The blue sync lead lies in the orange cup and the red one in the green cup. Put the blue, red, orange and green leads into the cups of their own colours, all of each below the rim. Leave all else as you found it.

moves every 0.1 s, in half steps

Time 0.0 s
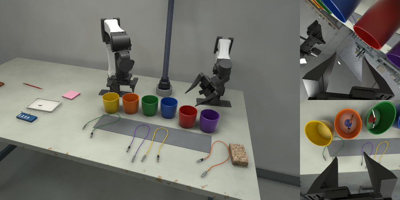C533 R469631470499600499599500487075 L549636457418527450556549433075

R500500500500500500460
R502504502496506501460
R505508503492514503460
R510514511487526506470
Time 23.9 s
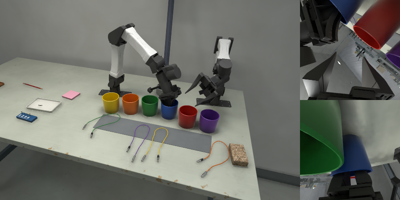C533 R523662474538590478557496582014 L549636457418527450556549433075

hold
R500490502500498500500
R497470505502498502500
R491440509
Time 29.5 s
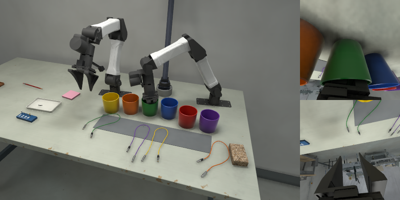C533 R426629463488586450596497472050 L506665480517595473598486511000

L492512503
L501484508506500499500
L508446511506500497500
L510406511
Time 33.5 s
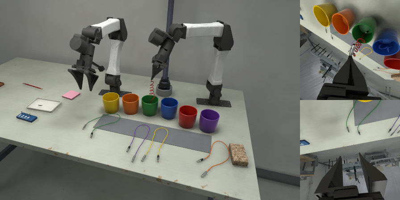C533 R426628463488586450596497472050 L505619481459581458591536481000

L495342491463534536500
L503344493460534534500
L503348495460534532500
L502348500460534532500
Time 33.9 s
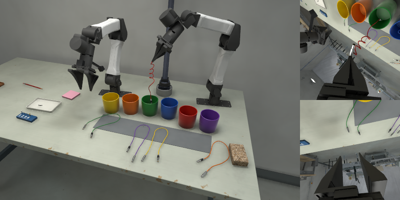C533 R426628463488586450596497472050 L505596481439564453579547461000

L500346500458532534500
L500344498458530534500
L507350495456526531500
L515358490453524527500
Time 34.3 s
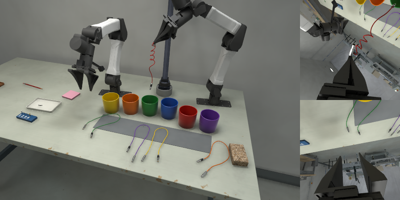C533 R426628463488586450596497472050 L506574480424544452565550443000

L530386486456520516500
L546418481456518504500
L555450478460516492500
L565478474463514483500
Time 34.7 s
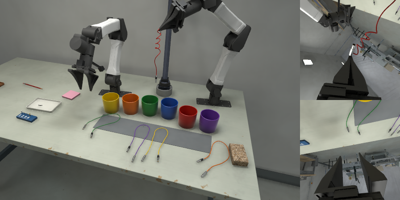C533 R426628463488586450596497472050 L512560477419530450558541430000

L574500467466512475500
L585516461469508470500
L595520456471504470500
L601522455472500472500
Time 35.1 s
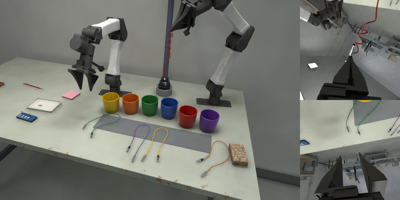C533 R426628463488586450596497472050 L525560470422531445562525426000

L596516454470498476500
L589510457469498480500
L575504457471494484500
L565504462478492487500
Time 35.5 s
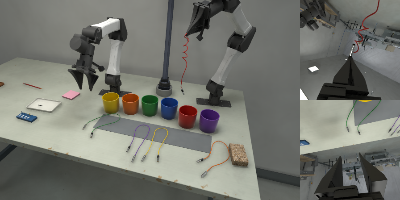C533 R426628463488586450596497472050 L539562463429530437568510428000

L556522468488492484500
L553546474497496478500
L542582482510500468500
L535612489521504463500
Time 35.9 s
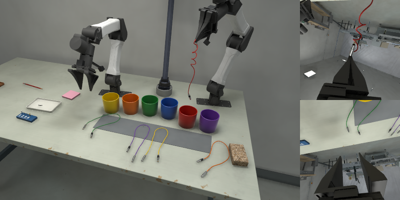C533 R426628463488586450596497472050 L547568457436536432573501432000

L522636497530504457500
L517648504536502456500
L509652507540500458500
L505652505543498459500
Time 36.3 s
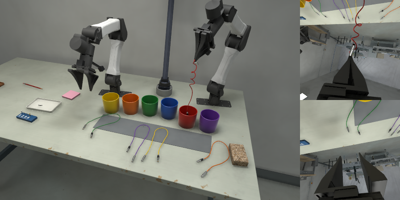C533 R426628463488586450596497472050 L549590456446560440573498432000

L503648508543498459500
L499644508541498464500
L495640505532498471500
L492636499524498482500
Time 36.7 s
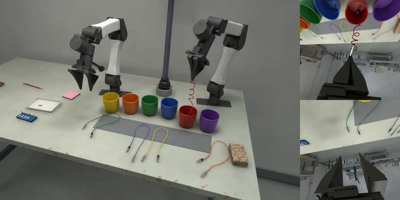C533 R426628463488586450596497472050 L549612457461580454573497432000

L489628495
L484614490502498502500
L482584486
L481550482
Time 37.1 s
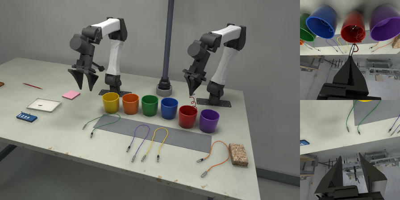C533 R426628463488586450596497472050 L550631459466585460573497432000

L479520481
L481502482
hold
hold
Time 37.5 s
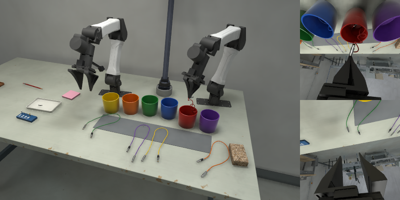C533 R426628463488586450596497472050 L548633457463583457573497432000

hold
hold
hold
L495526495502504502500
L493554493506508499500
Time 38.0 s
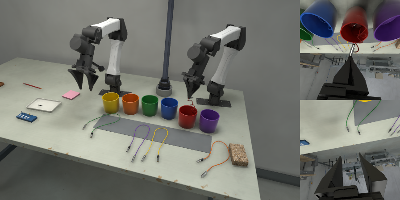C533 R426628463488586450596497472050 L548634456463583457574498432000

L493584493508512497500
L491600491507514495500
L488600490506514497500
L488594486504510499500
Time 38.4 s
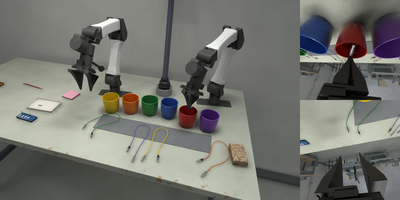C533 R426628463488586450596497472050 L549650457467588466571499429000

L488580484500508502500
L488566486498506502500
L488542488
hold
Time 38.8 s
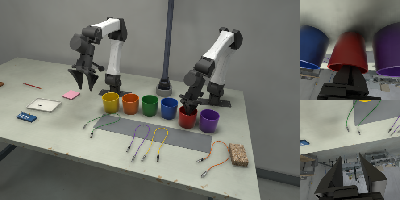C533 R426628463488586450596497472050 L550661456468589468569500428000

hold
hold
L493500495496504503518
L495500497
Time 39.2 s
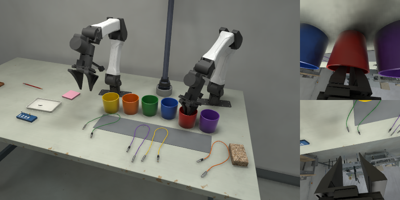C533 R426628463488586450596497472050 L549661455466588467569499428018

hold
L495500497498502502500
hold
L500484502500498500500
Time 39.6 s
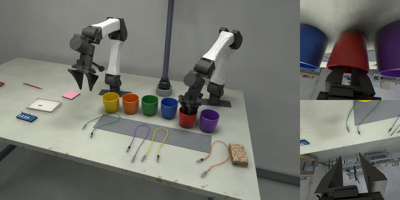C533 R426628463488586450596497472050 L549661455466588467569499428018

L507464505502496498500
L516436512502494498500
L525416523
L543416544504498497500
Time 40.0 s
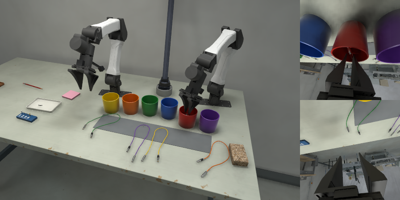C533 R426628463488586450596497472050 L548650455464586464570499428018

L560428566504502499500
L570450577504504499500
L568468577502504500500
L554488563504504499500
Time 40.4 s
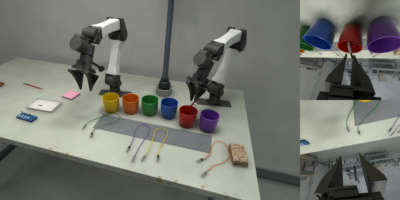C533 R426628463488586450596497472050 L556641463461583461569499428018

L537498543
hold
hold
hold
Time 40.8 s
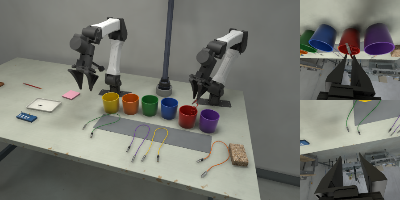C533 R426628463488586450596497472050 L559640467461584462569500428018

hold
hold
hold
hold
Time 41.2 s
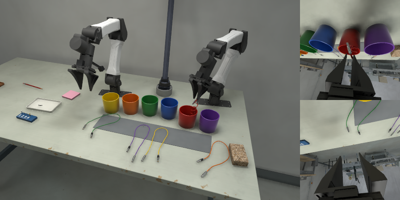C533 R426628463488586450596497472050 L559640467461584462569500428018

hold
hold
hold
hold
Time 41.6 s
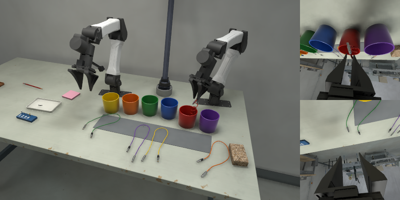C533 R426628463488586450596497472050 L559640467461584462569500428018

hold
hold
hold
hold
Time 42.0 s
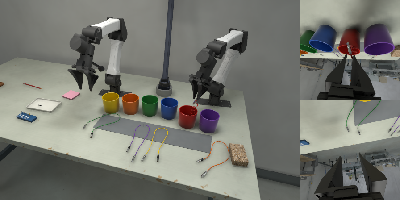C533 R426628463488586450596497472050 L559640467461584463569500428018

hold
hold
hold
hold
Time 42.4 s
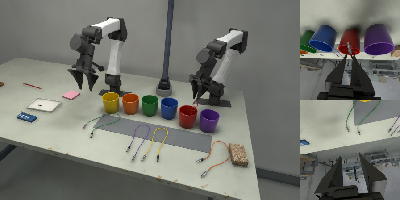C533 R426628463488586450596497472050 L559640467461584463569500428018

hold
hold
hold
hold
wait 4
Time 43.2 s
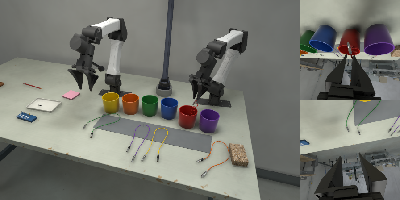C533 R426628463488586450596497472050 L559640467461584463569500428018

hold
hold
hold
hold
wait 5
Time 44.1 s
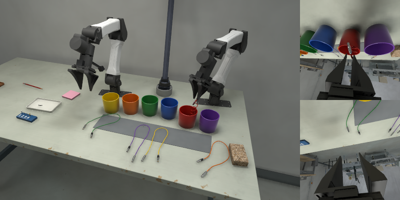C533 R426628463488586450596497472050 L559641467461584463569500428018

hold
hold
hold
hold
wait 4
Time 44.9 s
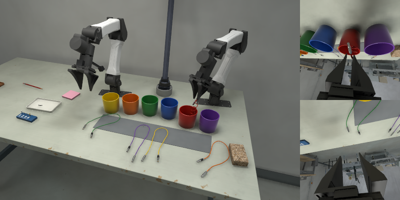C533 R426628463488586450596497472050 L559641467461584463569500428018

hold
L492484487501498496500
L480468473505496493500
L467468456510494486500
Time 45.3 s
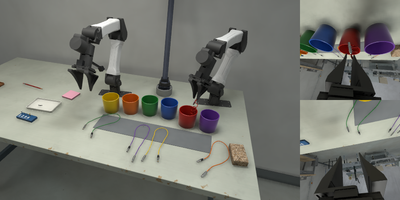C533 R426628463488586450596497472050 L558639466462585463569500428018

L460484449517494479500
L459516451521494477500
L459542457521496477500
L474566475516496482500
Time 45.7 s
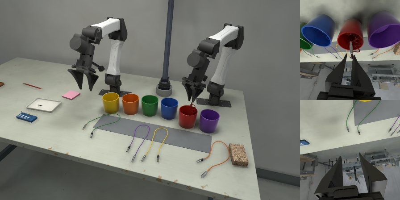C533 R426628463488586450596497472050 L551638457471591470570499429018

L488582490510496486500
L497588496505496493500
L499590496501498496500
L495580491500498500500
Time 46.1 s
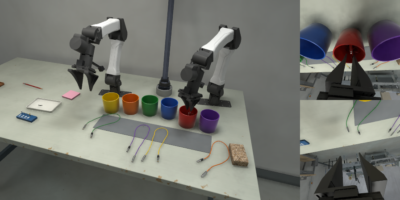C533 R426628463488586450596497472050 L551652458479595478570499429018

L492568487
L490544485494498503500
L488524486
hold
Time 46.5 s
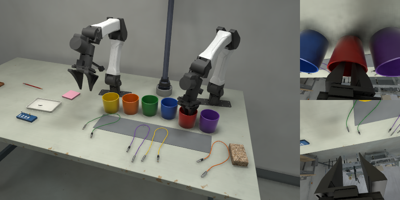C533 R426628463488586450596497472050 L551660458480595478570499429018

L492502489496498503489
hold
hold
hold
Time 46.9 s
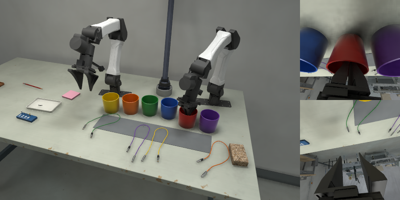C533 R426628463488586450596497472050 L550660457479595477571499429004

hold
hold
L497500496498500500524
hold
hold
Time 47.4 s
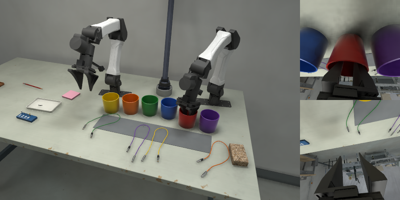C533 R426628463488586450596497472050 L550660457479595477570499429028

hold
L500488498498500502500
L501466504497500505500
L503444510493502509500
L511428519490506514500
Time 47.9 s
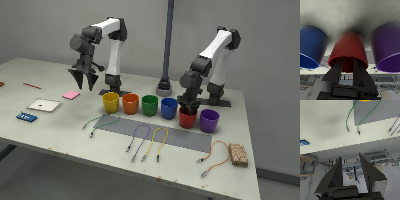C533 R426628463488586450596497472050 L550657456476594475570499429028

L516430524486506518500
L513436522484506518500
L509454519486506516500
hold
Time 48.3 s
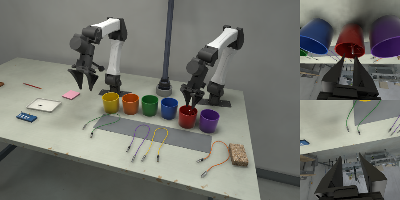C533 R426628463488586450596497472050 L551646458466588466570499428028

L503490508
hold
hold
hold
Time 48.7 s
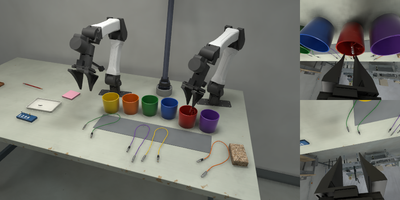C533 R426628463488586450596497472050 L551645459465587465569499428028

L493520497500504500486
L484542490
L480562485502504500500
L475570477
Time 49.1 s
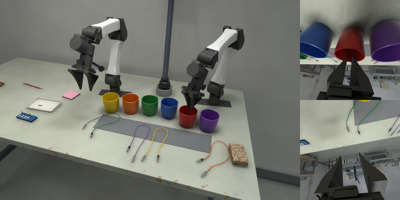C533 R426628463488586450596497472050 L551652459467589468569500428014

L475566477498502502500
L475556477
L477536481
hold
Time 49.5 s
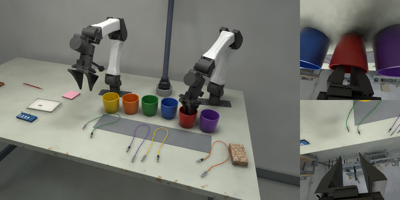C533 R426628463488586450596497472050 L549660457468589469569500427014

hold
L490498489497502505486
hold
L495500497
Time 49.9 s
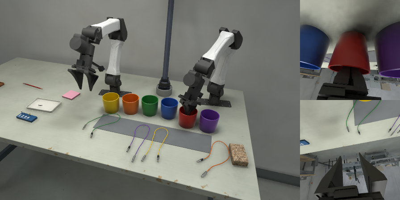C533 R426628463488586450596497472050 L548661456466588468569500427000

hold
hold
hold
L495500497498502502520
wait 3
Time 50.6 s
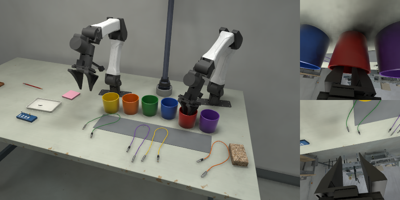C533 R426628463488586450596497472050 L548661456466588467569500427020

L498488500500502500500
L503470504
L507450509
L516434516
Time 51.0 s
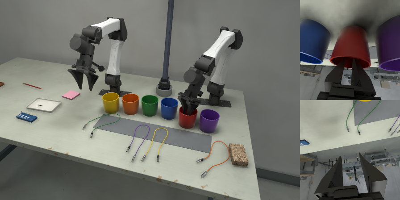C533 R426628463488586450596497472050 L548656455464587466569499427020

L522432523502502498500
L526438527
L526454529503500495500
L522474523
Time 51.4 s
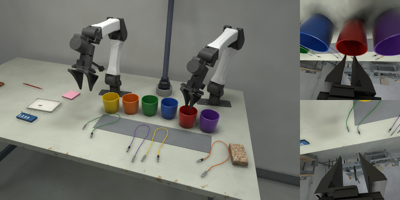C533 R426628463488586450596497472050 L549646457463586464569499427020

hold
hold
L509500507
L507492495502500498540
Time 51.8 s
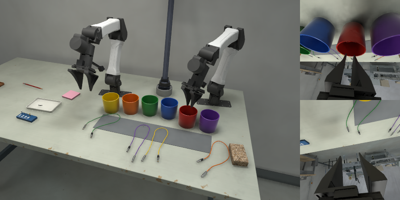C533 R426628463488586450596497472050 L551645459464587466569499427020

L509478477500502502540
L517468449500504502540
L529468421501506504529
L540476397501508504500
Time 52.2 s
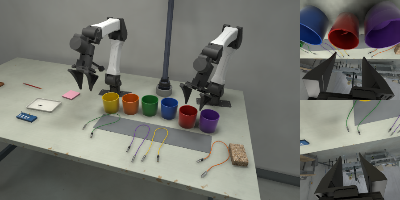C533 R426628463488586450596497472050 L554641450464586464571500430075

L541490381497510505500
L543504377495512505500
L539514379
L541518377493512505500
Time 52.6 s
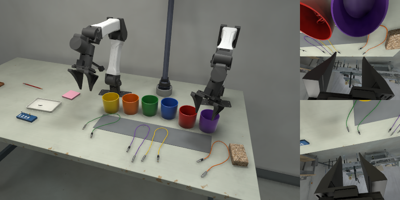C533 R426628463488586450596497472050 L562642432464586464572501431075

L543520375
L543522379495510505500
L545526388499510504500
L541524403501510504500
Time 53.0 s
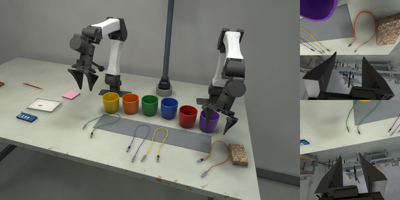C533 R426628463488586450596497472050 L570646414463586464572501430075

L533522420
L523516446
L510510472
L503506492
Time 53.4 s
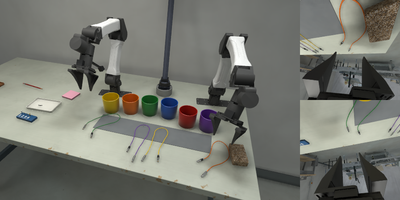C533 R426628463488586450596497472050 L575648405462585464570501429075

hold
hold
L488522488500500500500
L478542471498496500500
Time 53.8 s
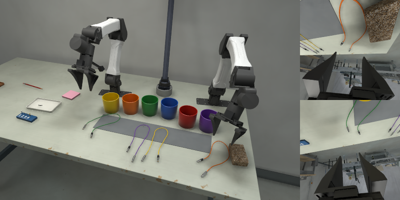C533 R426628463488586450596497472050 L574649405461585465569502428075

L463568455496494501500
L454584444
L458586445
L469580454
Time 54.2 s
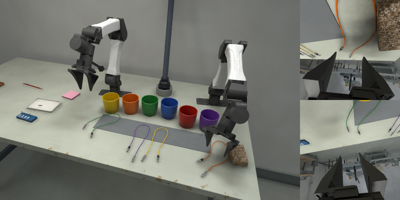C533 R426628463488586450596497472050 L568662400462586466570503428075

L483562464
L492546473
L497534478
L498526484
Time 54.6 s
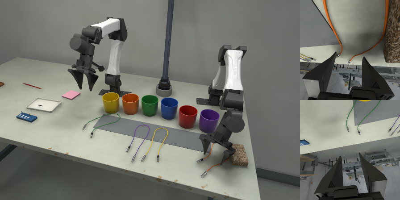C533 R426628463488586450596497472050 L566669397462585464570502429075

L498520488
hold
hold
L501506490496498501460
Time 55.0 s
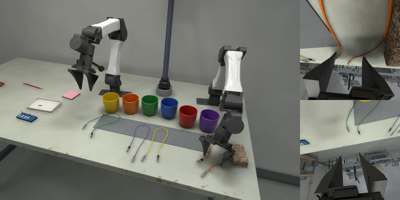C533 R426628463488586450596497472050 L566671397462585464571502429075

L501506492496500501460
L499506494498500500460
L498504500500500500460
hold
